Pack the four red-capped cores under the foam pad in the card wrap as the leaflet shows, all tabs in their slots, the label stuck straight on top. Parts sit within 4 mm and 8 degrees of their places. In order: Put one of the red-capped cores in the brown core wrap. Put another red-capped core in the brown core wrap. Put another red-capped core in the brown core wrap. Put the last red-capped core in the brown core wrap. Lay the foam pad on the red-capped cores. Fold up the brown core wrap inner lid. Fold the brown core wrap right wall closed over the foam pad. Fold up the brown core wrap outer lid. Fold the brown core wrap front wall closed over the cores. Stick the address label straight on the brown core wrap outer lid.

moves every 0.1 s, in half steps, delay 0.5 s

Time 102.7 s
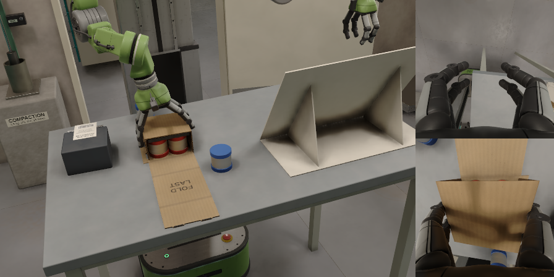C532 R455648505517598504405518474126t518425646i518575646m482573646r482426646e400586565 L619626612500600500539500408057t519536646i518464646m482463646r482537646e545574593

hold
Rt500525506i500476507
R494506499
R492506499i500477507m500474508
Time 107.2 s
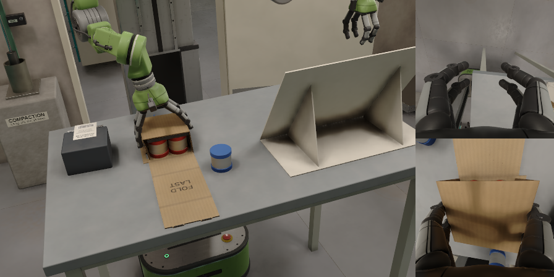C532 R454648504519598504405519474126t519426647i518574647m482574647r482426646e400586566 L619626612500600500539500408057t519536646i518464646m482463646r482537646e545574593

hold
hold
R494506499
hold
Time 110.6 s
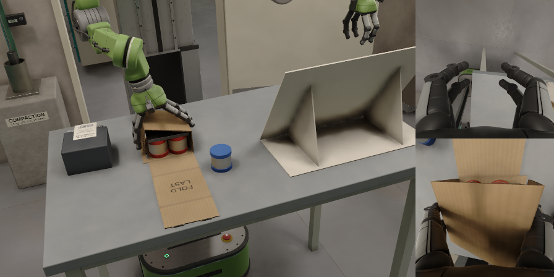C532 R453649504522597505406523474126t518417643i518576645m482580644r482417642e400586567 L619626612500600500539500408057t519536646i518464646m482463646r482537646e545574593

R501510502m500506495r500504501
R498510501499502508500i500502497r500504501
Ri500501499r500509504
Rt500510505r500513506
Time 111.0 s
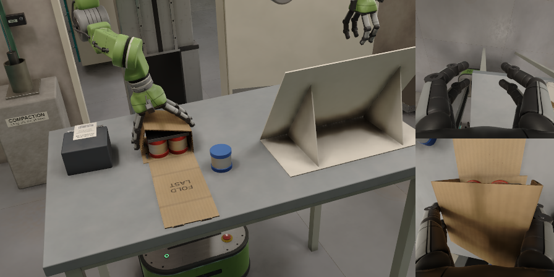C532 R453649504522597505406523474126t518416642i518583643m482588641r482416642e400586567 L619626612500600500539500408057t519536646i518464646m482463646r482537646e545574593

R496508501501500504500i500499501r500516508
hold
hold
Rt500506503i500499501m500501500r500501501
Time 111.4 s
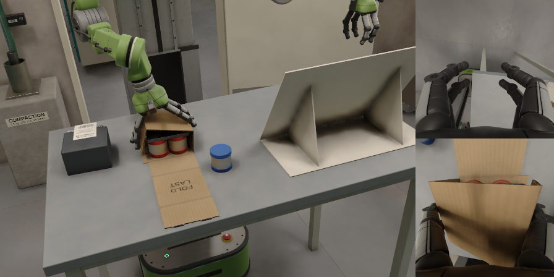C532 R454649504520598505406521474126t518415641i518583642m482592638r482414640e400586566 L619626612500600500539500408057t519536646i518464646m482463646r482537646e545574593

Ri500487507m500499501r500514507
Ri500484507
Rm500499501
Rt500507503i500493503m500498501r500516507
Rt500508504i500499501m500497502r500517508
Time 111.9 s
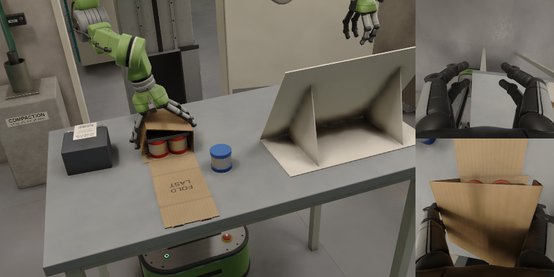C532 R454649504521598505406521474126t518415642i518583642m482592638r482415641e400586566 L619626612500600500539500408057t519536646i518464646m482463646r482537646e545574593

hold
Rm500501499r500517507
hold
hold
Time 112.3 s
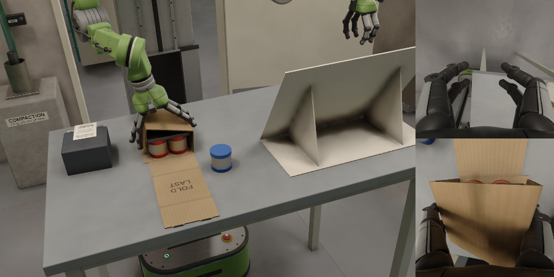C532 R454649504520598505406521474126t518415641i518574647m482593637r482415641e400586566 L619626612500600500539500408057t519536646i518464646m482463646r482537646e545574593

Rt500504502i500498501m500499501r500508504
Rt500501500i500499500m500499500r500499500
Rt500501500i500499500
Rt500501501i500499500r500501501
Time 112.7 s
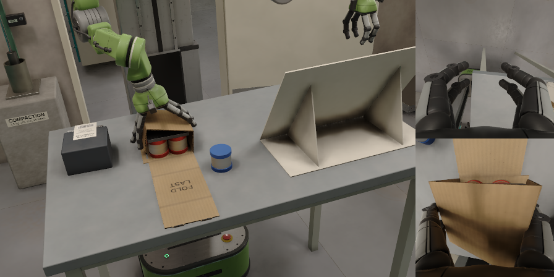C532 R454649504520598505406521474126t518415641i518576646m482591639r482415641e400586566 L619626612500600500539500408057t519536646i518464646m482463646r482537646e545574593

Rm500501499
Rt500503503i500499501m500500501r500505503
Rt500508504i500498501m500496503r500509505
Rt500510506r500511506
Rt500511505m500495503r500512506
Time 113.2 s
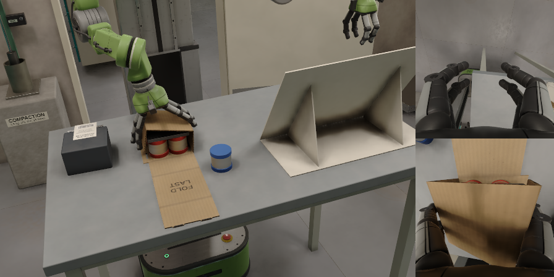C532 R454650504520598505406520474126t518413640i518576646m482589639r482411639e400586566 L619626612500600500539500408057t519536646i518464646m482463646r482537646e545574593

Rt500511505i500496502r500512506
Rt500512505m500497502r500513506
Rt500512505i500495502m500497502r500513506
R496508501500500503500i500494503r500514507
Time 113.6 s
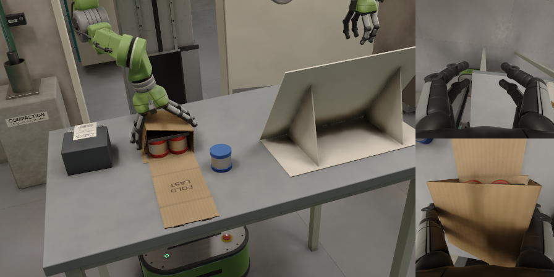C532 R454650504519598505405520474126t518413640i518578645m482589640r482412640e400586566 L620626612500600500539500408057t519536646i518464646m482463646r482537646e545574593

R496510501500500500500t500512506m500496503r500515507
R496512501502500496500t500513506i500494503
R496514501502500496500i500493503m500495503r500516508
R497514500500502497500t500515507m500493504r500517508
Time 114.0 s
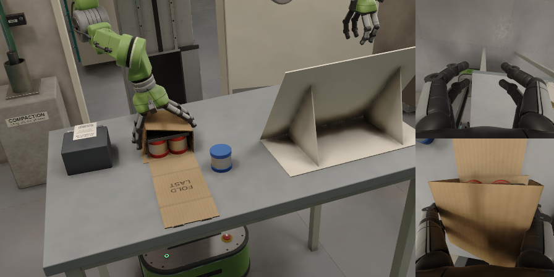C532 R454649504520598505406520474126t518415641i518578645m482587641r482414641e400586566 L619626612500600500539500408057t519536646i518464646m482463646r482537646e545574593

R497510500500502500500t500516507m500493504r500519508
Rt500517508m500493504r500520509
Rt500518508m500493504r500521509
Rt500519508i500497501r500522510
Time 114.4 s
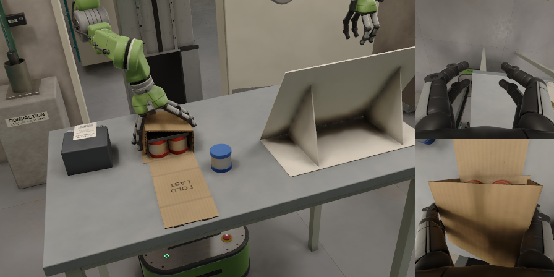C532 R454650504524597506407525474126t518415641i518576646m482588641r482414641e400586567 L619626612500600500539500408057t519536646i518464646m482463646r482537646e545574593

R494508499t500520508m500492504r500523510
R493510500500502503500i500498501r500524510
R492512499501502502500t500520508m500492504r500525510
R492512499501502502500i500499500m500492503r500526510
R492512499501502502500i500499500m500492503r500527510
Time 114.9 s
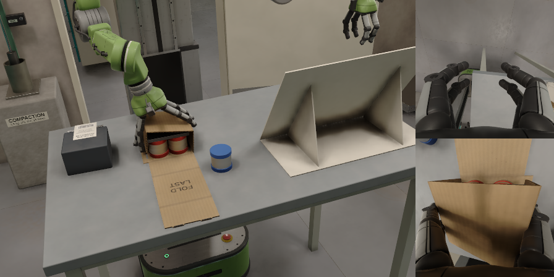C532 R454650504526596507407527474126t518415641i518573647m482587642r482414641e400586567 L619626612500600500539500408057t519536646i518464646m482463646r482537646e545574593

Rt500521509m500491503r500528511
Ri500500501m500492503r500529511
Ri500501501m500493502r500529511
Rr500528510
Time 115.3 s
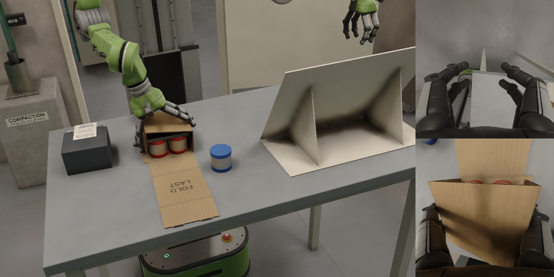C532 R454651504528596507408529475126t518415641i518573647m482586642r482414641e401586568 L619626612500600500539500408057t519536646i518464646m482463646r482537646e545574593

Rt500518507i500494503m500498501
Rt500517506i500490504m500497501r500528509
R496514501499500506500i500488505m500498501
Rt501516506i500488505
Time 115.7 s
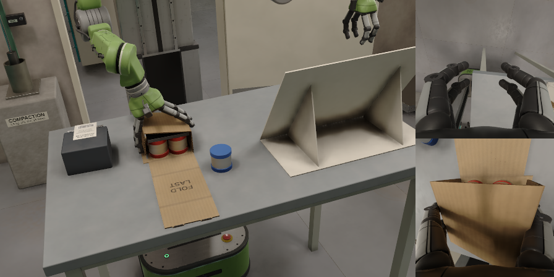C532 R454651504530595508408531475126t518418643i518578645m482581644r482417643e401586568 L619626612500600500539500408057t519536646i518464646m482463646r482537646e545574593

R496514501t501515506i500488505m500500501r500527509
R498514501499500506500t501514506i500487505
Ri500487505m500499502
Ri500488505m500500501
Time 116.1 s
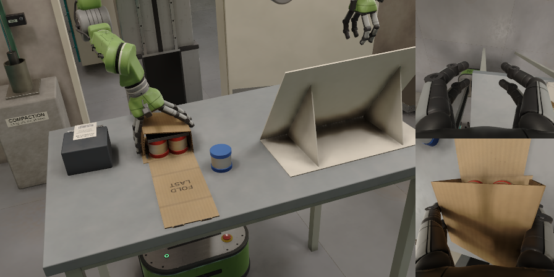C532 R454650504530595508408531475126t518419643i518581644m482580643r482418643e401586568 L619626612500600500539500408057t519536646i518464646m482463646r482537646e545574593

Ri500489505m500500501
hold
Rr500528510
R493512500t500515506
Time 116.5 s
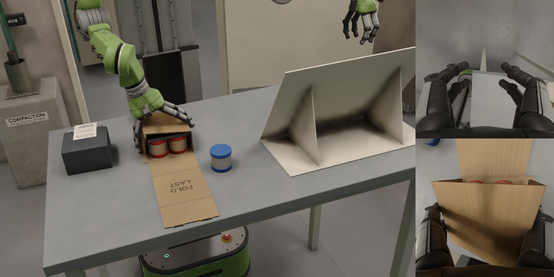C532 R454651504531595508409532475126t518419643i518577645m482583642r482418643e401586568 L619626612500600500539500408057t519536646i518464646m482463646r482537646e545574593

Ri500491504m500493504
R493514500501500504500i500492504m500492505r500530511
hold
Rt500515507m500493504r500531511
hold
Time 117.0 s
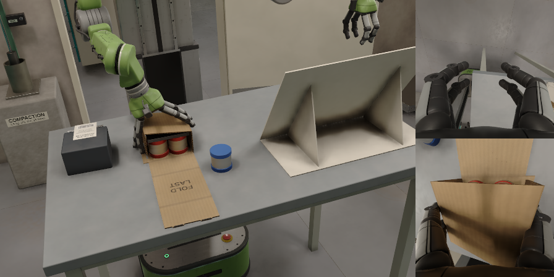C532 R454651504531595508409532475126t518417643i518574647m482589640r482417642e401586568 L619626612500600500539500408057t519536646i518464646m482463646r482537646e545574593

Rr500533511
Ri500492503m500494503
R494512499499500508500t500516507r500534511
R492510499t500515506m500496502
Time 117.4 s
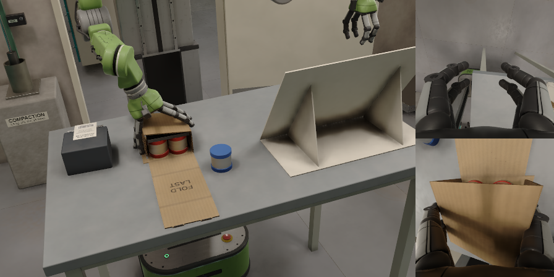C532 R454651504532594508409533475126t518417642i518575647m482588641r482416642e402586568 L619626612500600500539500408057t519536646i518464646m482463646r482537646e545574593

R490510500499500508500i500493503m500498502r500534511
R490510500498500511500t501514506r500535511
R492510499i500494503m500498502
hold
Ri500493503r500536511
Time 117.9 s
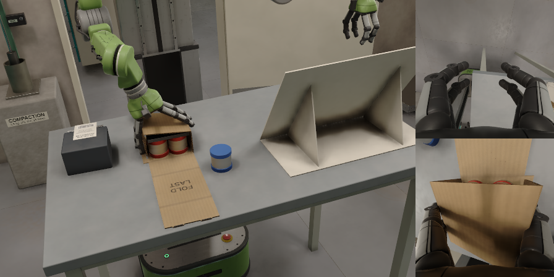C532 R453651504532594508409533475126t518416643i518574647m482582644r482416642e402586569 L619626612500600500539500408057t519536646i518464646m482463646r482537646e545574593

hold
Rm500492505r500537511
Rt500514506i500493502
Ri500494502m500491505r500538511
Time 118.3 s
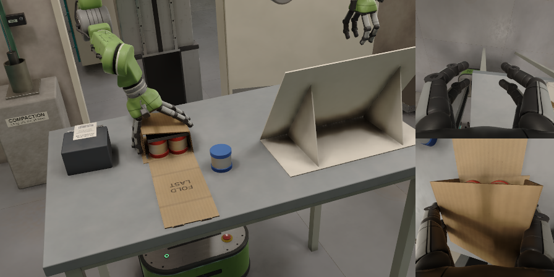C532 R452651504530595508408531475126t518416642i518575647m482587641r482416642e402586569 L619626612500600500539500408057t519536646i518464646m482463646r482537646e545574593

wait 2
Ri500496502m500493504
Rt500513505i500496502r500538510
Rt500512505i500496502
hold
Rm500491505
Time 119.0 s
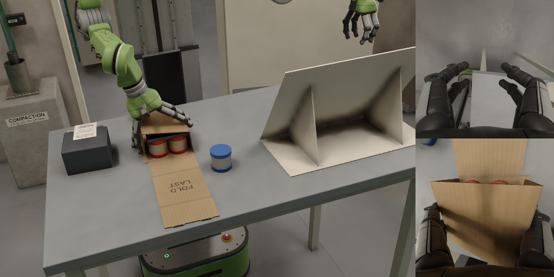C532 R452651504530595508408531475126t518417643i518573647m482585643r482417643e402586568 L619626612500600500539500408057t519536646i518464646m482463646r482537646e545574593

R498512501499500506500i500495502r500539511
hold
R498512501i500495502m500491505
R501512502
Ri500496502r500540511
R498512501
Rt501513506
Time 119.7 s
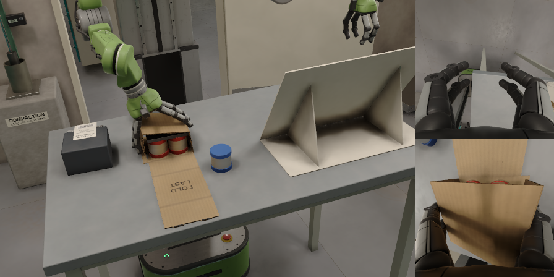C532 R453651504531595508408532475126t518417642i518575646m482585642r482417642e402586568 L619626612500600500539500408057t519536646i518464646m482463646r482537646e545574593

hold
Rr500541511
Rm500490505
Rr500541512
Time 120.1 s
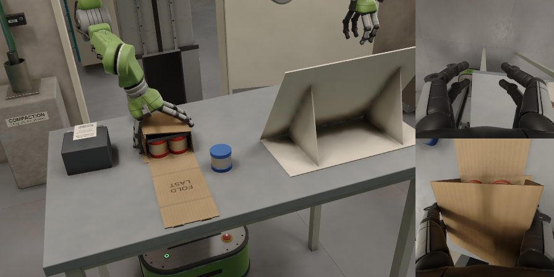C532 R453651504531595508408532475126t518417642i518575646m482586642r482417642e401586568 L619626612500600500539500408057t519536646i518464646m482463646r482537646e545574593

R494512499
R493514500r500541512
R493514500t500512505i500494503m500494503r500542511
Rm500495503
Rm500496503
Rm500496502
Ri500492503m500495503r500543511
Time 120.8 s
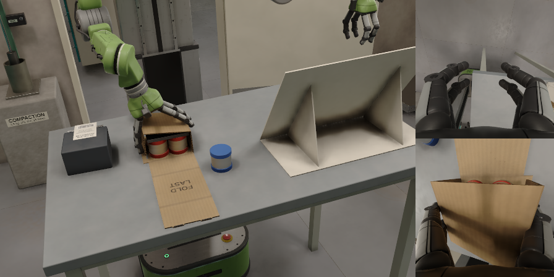C532 R453651504531595508409532475126t519417643i518576646m482582644r482417643e401586568 L619626612500600500539500408057t519536646i518464646m482463646r482537646e545574593

Ri500492504m500493504
R496514501499500506500
Rt500511505
R497514500i500491504
Ri500490504r500544511
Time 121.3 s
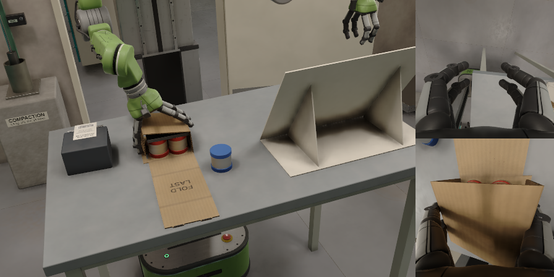C532 R453651504531595508409532475126t518417643i518577646m482584643r482417643e402586568 L619626612500600500539500408057t519536646i518464646m482463646r482537646e545574593

Ri500489504
hold
hold
Rm500492505
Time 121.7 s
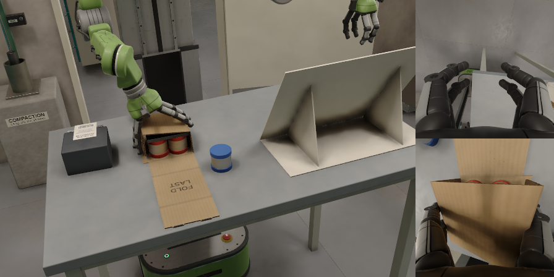C532 R453651504532594509409533475126t518417643i518578646m482586642r482417643e402586568 L619626612500600500539500408057t519536646i518464646m482463646r482537646e545574593

hold
R496512501
Ri500494502m500489506r500545511
Ri500495502m500489506
Ri500496502m500488506
Ri500498501m500488506
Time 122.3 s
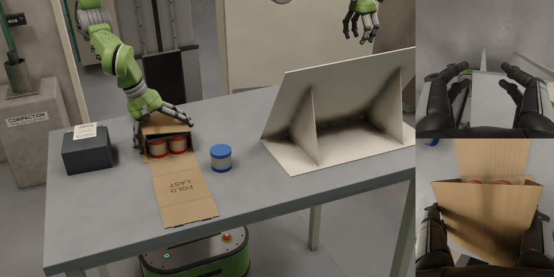C532 R453651504532594508409533475126t518417643i518573647m482588641r482417643e402586568 L619626612500600500539500408057t519536646i518464646m482463646r482537646e545574593

Ri500498501m500488506
Rt500512505i500498501m500488506
Ri500499501
R494512499i500500501m500488505
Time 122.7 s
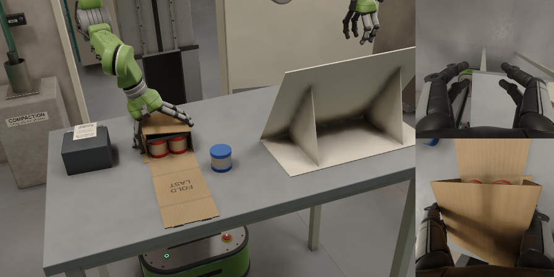C532 R453651504532594508409533475126t518416642i518571648m482587641r482417642e402586568 L619626612500600500539500408057t519536646i518464646m482463646r482537646e545574593

R492512499m500488505
R489512498i500499501m500488505
R489512498t500513506i500498501m500489504
Ri500497500m500491503
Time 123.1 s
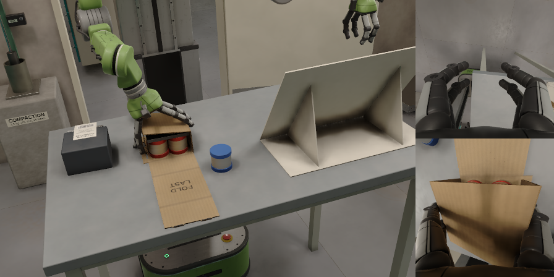C532 R453651504532594508409533475126t518416642i518572648m482585642r482416642e402586568 L619626612500600500539500408057t519536646i518464646m482463646r482537646e545574593

Rm500494501
R496512501499500508500t500513506
Ri500494503m500501500
Rt501510504i500493503
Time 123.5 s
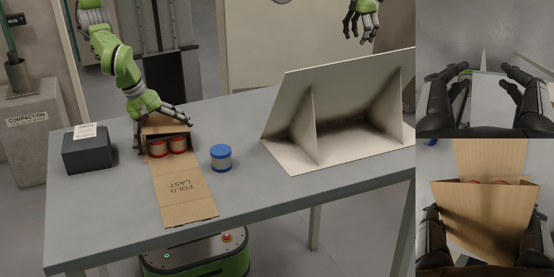C532 R452651504532594508409533475126t518415642i518576647m482583644r482416642e402586569 L619626612500600500539500408057t519536646i518464646m482463646r482537646e545574593

Rt500499499i500497502m500501501r500498499
Rt500496497i500501500m500503499r500495497
Rt500490493i500510495m500508495r500489494
Rt500489491i500519488m500514490r500487491
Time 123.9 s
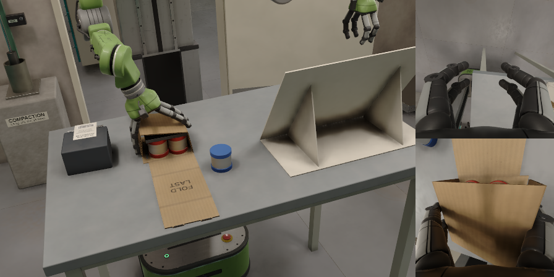C532 R452651504532594508409533475126t518419644i518579644m482580643r482420644e402586569 L619626612500600500539500408057t519536646i518464646m482463646r482537646e545574593

Rt500487489i500520486m500513490r500487490
Rt500489490i500515488m500512490r500490491
Rt500494494r500494495
hold
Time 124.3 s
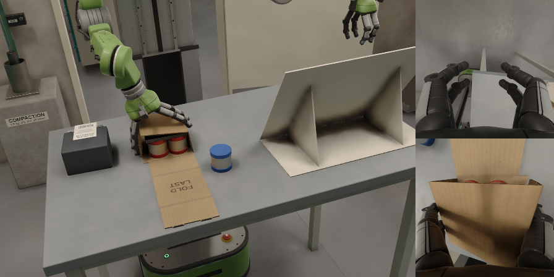C532 R451652504530595508408532475126t518412639i518582643m482586641r482411639e402586569 L619626612500600500539500408057t519536646i518464646m482463646r482537646e545574593

hold
Ri500502499
R499496498t500503502i500497502m500497502r500504502
R500474500496500505500t500509507i500490506m500490506r500510506
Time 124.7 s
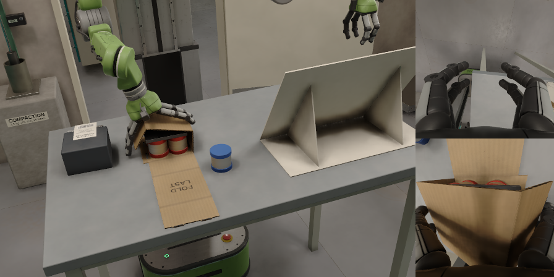C532 R451652504528596508408529475126t518399628i518601630m482601630r482399629e401586569 L620626612500600500539500408057t519536646i518464646m482463646r482537646e545574593

R501448502494500512500t500512510i500487508m500487509r500513508
R502436503493500515500t500502502i500499500m500499501r500501501
R505434504493500515500t500512507i500481510m500480510r500519510
R510432503492502513500t500522510i500465513m500464513r500535513
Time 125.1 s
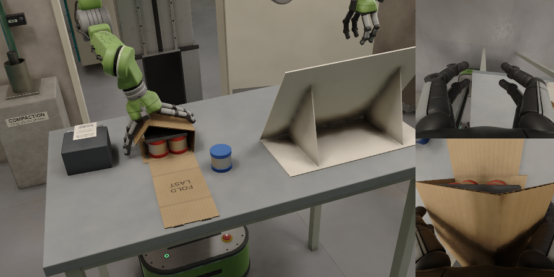C532 R451652504528596508408529475126t518399627i518602629m482602629r482397629e401586569 L619626612500600500539500408057t519536646i518464646m482463646r482537646e545574593

R515428504492502513500t500504503i500497502m500499500r500502500
R525426507491500511500t500497499i500501500m500501501r500501501
R534424510490500510500t500493498i500514495m500514495r500487496
R538424512490500510500t500496498i500509496m500507496r500492497
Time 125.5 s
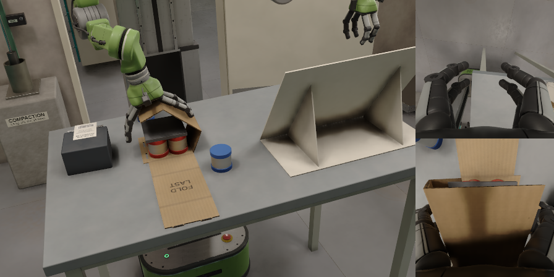C532 R452640504519598502405519474126t518408634i518592635m482592636r482407635e399584567 L620626612500600500539500408057t519536646i518464646m482463646r482537646e545574593

R540426511490500510500
R540426511491502509500r500496497
R535432512492502506500m500502499
R520458508495500503500
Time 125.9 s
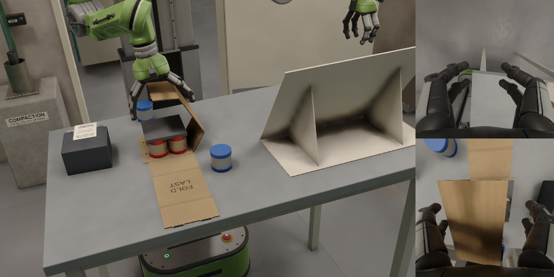C532 R456627505512599496404510474126t518415639i518581642m482582641r482419641e398581564 L619626612500600500539500408057t519536646i518464646m482463646r482537646e545574593

R507486503
hold
R497500500500500500500
hold
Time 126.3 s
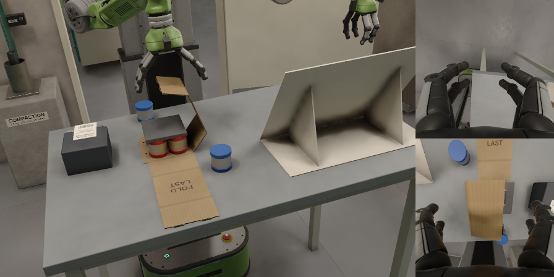C532 R465609507505599487403501474126t518412638i518588638m482587638r482413638e402574555 L620626612500600500539500408057t519536646i518464646m482463646r482537646e545574593

hold
R530494508503500500500t500502502i500495503m500497502r500502502
R564490518506500501500t500508505i500493504m500495503r500507505
R584490521507500503500t500504503i500493504m500495503r500504503
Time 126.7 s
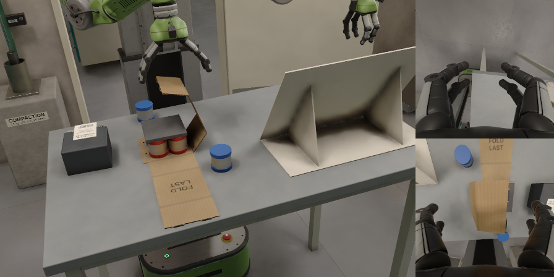C532 R466608508504599487403500474126t518412638i518588638m482588638r482412638e403573555 L619626612500600500539500408057t519536646i518464646m482463646r482537646e545574593

R587492522508500501500t500504503i500494503m500496503r500505503
R589498522510500500500t500502502i500496503m500496503r500505503
R585510523509500499500t500503502m500496503
R568528520507500500500t500500499i500501500m500499501r500501501
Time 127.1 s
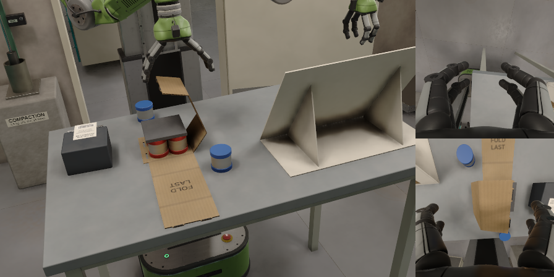C532 R471607509503599488403500474126t518413639i518586639m482587639r482413638e405573553 L619626612500600500539500408057t519536646i518464646m482463646r482537646e545574593

R546544514507500500500t500509503i500486505m500486505r500513505
R516554506509500499500t500501501i500499500m500498501r500501501e511522495
R489556498506498498500t500504502i500491504m500491504r500508504e488524501 Le503496500
R459540490t500497500i500506498m500505499r500495499
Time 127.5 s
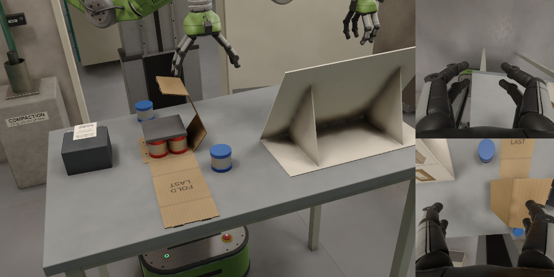C532 R491607514501600494403499474126t518419643i518580644m482581643r482420643e423570545 L620626612500600500539500408057t519536646i518464646m482463646r482537646e545574593

R438522485502500499500t500499500r500497499
R431512483m500505498r500496498
R431514483
R434520483500500503500r500499499
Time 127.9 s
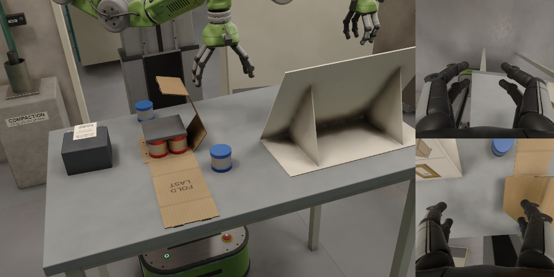C532 R497617516500600499403499474126t518423644i518574646m482575645r482425646e427574543 L620626612500600500539500408057t519536646i518464646m482463646r482537646e545574593

R438526485498500504500
R441534486499500506500
R442538485497500507500
R446544487497500507500
